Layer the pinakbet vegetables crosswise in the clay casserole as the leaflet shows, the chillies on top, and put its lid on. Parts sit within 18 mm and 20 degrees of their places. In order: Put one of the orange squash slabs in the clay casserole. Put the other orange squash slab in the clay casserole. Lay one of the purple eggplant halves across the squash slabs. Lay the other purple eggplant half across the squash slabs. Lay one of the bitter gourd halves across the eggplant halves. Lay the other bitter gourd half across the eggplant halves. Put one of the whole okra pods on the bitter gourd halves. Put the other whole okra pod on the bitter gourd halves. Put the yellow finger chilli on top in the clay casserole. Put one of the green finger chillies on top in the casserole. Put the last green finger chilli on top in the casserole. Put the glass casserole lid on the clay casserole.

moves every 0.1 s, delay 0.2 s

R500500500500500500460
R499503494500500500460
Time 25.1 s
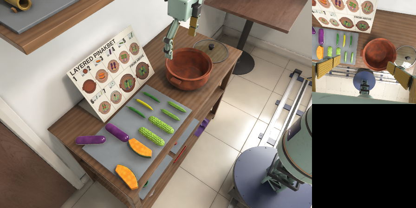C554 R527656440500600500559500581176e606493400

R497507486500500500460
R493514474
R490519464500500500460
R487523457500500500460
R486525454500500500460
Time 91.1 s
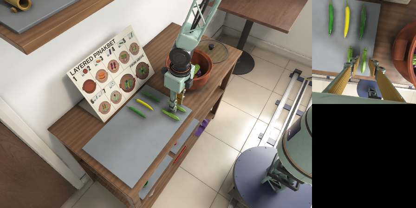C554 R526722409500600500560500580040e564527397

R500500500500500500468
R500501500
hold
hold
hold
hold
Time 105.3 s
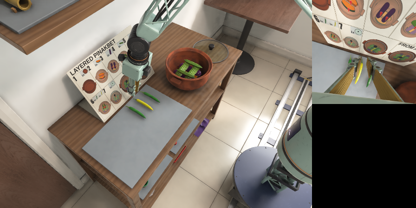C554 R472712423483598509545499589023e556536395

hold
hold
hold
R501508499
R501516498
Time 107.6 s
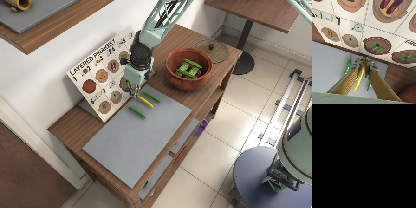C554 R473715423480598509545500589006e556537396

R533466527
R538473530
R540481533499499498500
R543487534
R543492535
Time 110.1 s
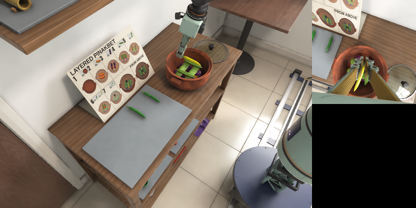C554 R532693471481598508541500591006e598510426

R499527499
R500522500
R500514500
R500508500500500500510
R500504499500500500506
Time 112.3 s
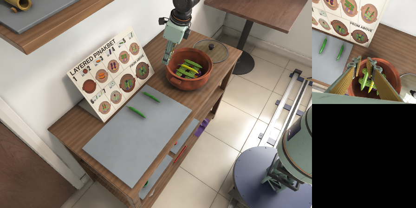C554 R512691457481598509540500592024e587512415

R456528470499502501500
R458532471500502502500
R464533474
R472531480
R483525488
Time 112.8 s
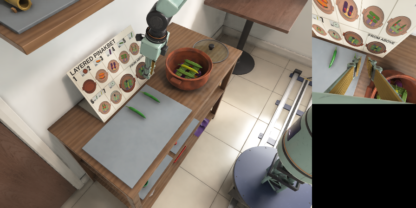C554 R486703440483598509544499590024e566528405

R492518494499500502500
R497508498
hold
hold
R501500500
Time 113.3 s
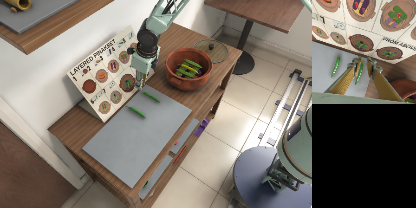C554 R480712435482598509544500590024e561534404

hold
hold
R500508499
R500516498
R500522498
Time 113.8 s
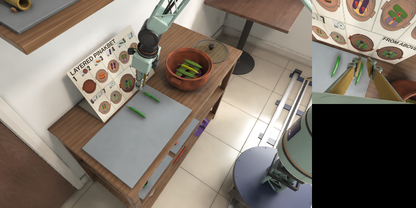C554 R480712435481598509544500590024e560534404

R500520499
R500514500
R500510500500500500476
R500503500
R500502500
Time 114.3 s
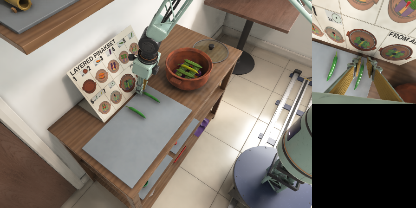C554 R480722434482598509544500590024e556540405

hold
hold
hold
hold
hold
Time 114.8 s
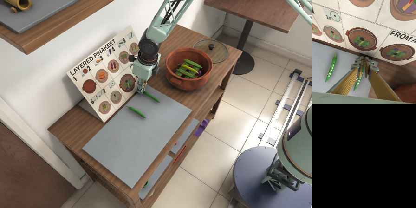C554 R480722434482598509544500590006e556541405

R501490500
R502477501
R506461504
R511453508
R519451514
R527454519500499499500
R535464525
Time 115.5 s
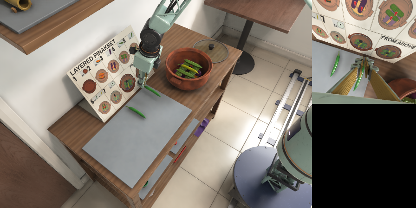C554 R483706437481598509544500590006e567526404

R541473529499499499500
R546483533
R548490534
R547497534
R547500533501499498500
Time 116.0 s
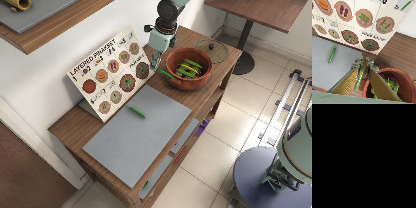C554 R501691449480598509543501590006e581515410

R543502530
R537503525
R525504519
R516503512
R507501505
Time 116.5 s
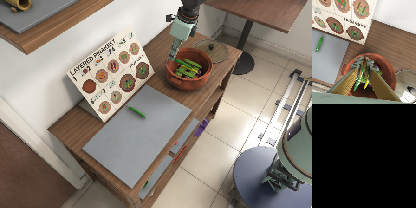C554 R524691466480598508542501591006e595510422

R503501501
hold
hold
hold
R499507500499499500500
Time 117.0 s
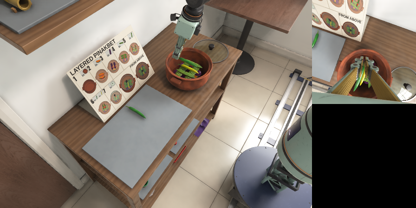C554 R527692468481598509542500591006e595510423

R498515499499498500500
R498525499500497500500
R499528498500497501500
R499526499
R500522500500499501500
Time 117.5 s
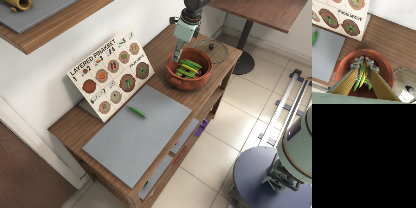C554 R527697467482598508540500592006e592513425

R500513500
R500509500501500500510
R500504499500500500506
R500502499500500500500
hold
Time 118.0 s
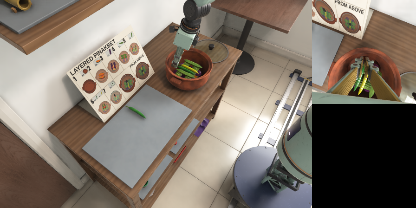C554 R526707467481598508538500593006e587520429

hold
hold
hold
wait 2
R500489500
R498477498
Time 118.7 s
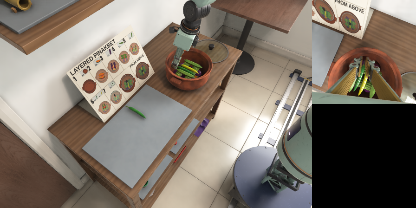C554 R526708467481598508538500593012e587520429

R493463493
R484460487500500500512
R473468477500501499500
R463482468
R457498463500501499500
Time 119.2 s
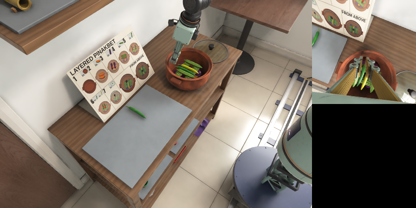C554 R522693463480598508538500593012e592510419

R456506462500502500500
R456510461
R455513461499502501500
R456514462
R456516462499501502500
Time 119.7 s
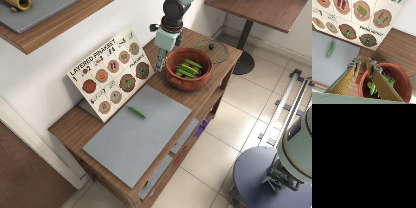C554 R500693444482598509541499591024e578516406

R456517461500501502500
R456517461500502502500
R457519462
R458520464499501502500
R463522468
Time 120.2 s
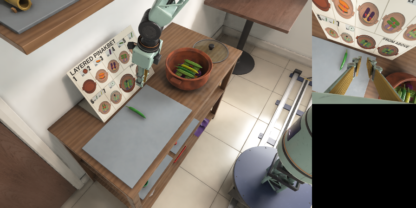C554 R480700427483598510544499590024e566525397

R470521473
R480519482
R489514490
R497508497
hold
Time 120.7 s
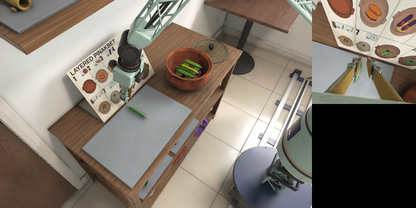C554 R463711411483598509545499589024e552539387

hold
hold
hold
R500508499
R500516498
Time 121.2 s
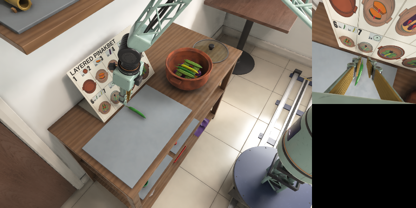C554 R462712411481598509544500590024e552539388

R500522498
R500520499
R500515500
R500510500500500500476
R500504500
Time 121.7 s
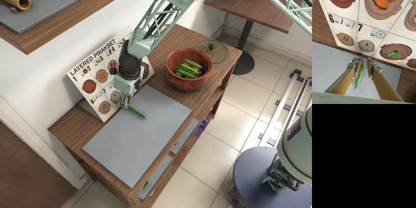C554 R462719410481598509544500590024e549544388

hold
hold
hold
hold
hold
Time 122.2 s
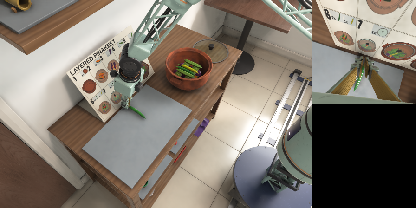C554 R462722410481598509544500590006e548546388

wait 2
R501490501
R503477502
R509462507
R515455514
R523456522
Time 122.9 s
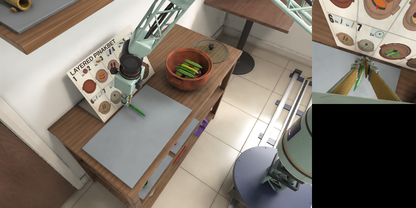C554 R463716411480598509544501590005e550542388

R530460528
R535468533
R538475537500499498500
R541482539
R542487540
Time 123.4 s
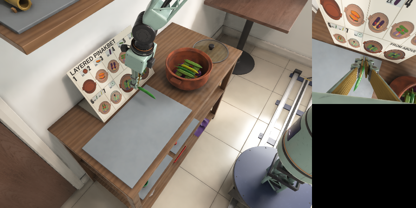C554 R477696424480598509544501590005e565525394

R543491540
R544494540
R543497541500499499500
R544498541
R544500541
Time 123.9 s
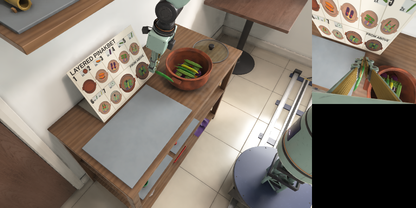C554 R498691444480598508543501590005e579515406

R543501540
R543501540
R542502539501500498500
R539503536
R533503531
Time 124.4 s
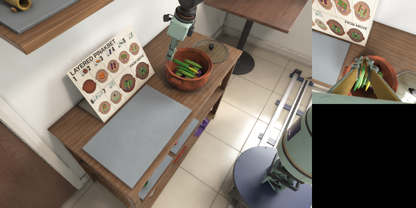C554 R523691467480598508542501591005e594510422

R523502522
R515502513
R507501506
hold
hold
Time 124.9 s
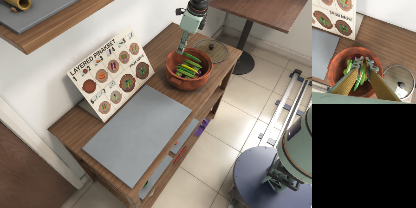C554 R534692477481598508542501591005e600510429

hold
hold
R499508499500499500500
R498516498500498500500
R498525498500497500500
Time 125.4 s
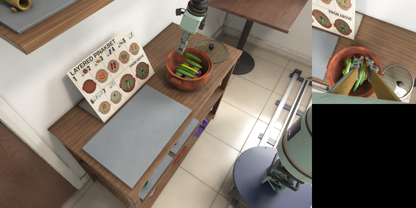C554 R534692477481598509542500591005e599510429

R499528499500497501500
R499526500
R500522500500499501500
R500513499
R500508499500500500510
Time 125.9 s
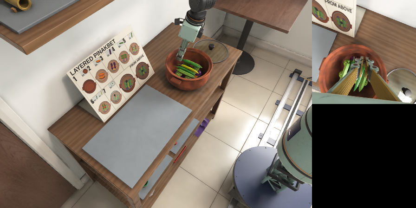C554 R533704477481598508538500592005e594517434

R500504500500500500506
hold
R500501500
hold
hold
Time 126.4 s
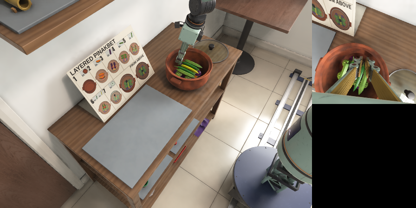C554 R533707477480598508538500593012e592520436

hold
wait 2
R501490501
R504480504
R513469510500500499500
R522468518499500498540
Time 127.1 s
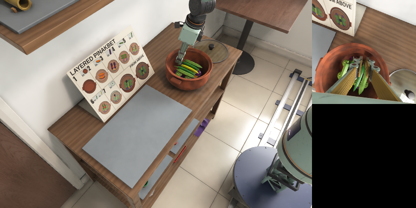C554 R533707477480598508538500593012e592519435

R531473526498500497540
R539482532498500496540
R542492535498500494540
R544498535498500494540
R544505535498500493527
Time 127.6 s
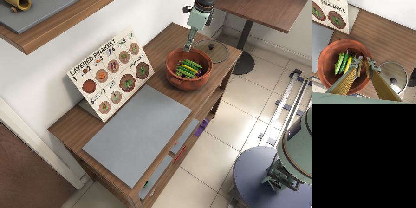C554 R545693487483598506538500593021e605510436

R544509535498500493500
R542513535498500493500
R542516534498500493500
R541519533499500493500
R539523532500500494500
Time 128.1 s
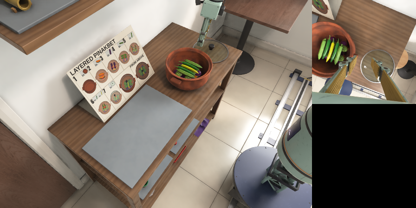C554 R569695506493600501538502593062e617515452

R533523527
R525523520501500497500
R515518512
R507514505
R502507501
